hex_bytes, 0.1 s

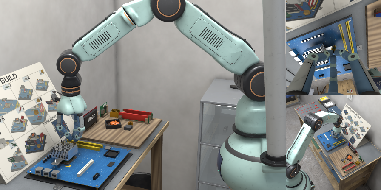R -230 525 1115, -1 100 0, 94 1 35, 4, tips 0 -9 147, 8 5 147, -9 5 147. Base. Camera 605, 0 32 95, 100 0 0

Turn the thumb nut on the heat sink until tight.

7FE7FB8098017FE755F9D800800800800800800800800800800800800
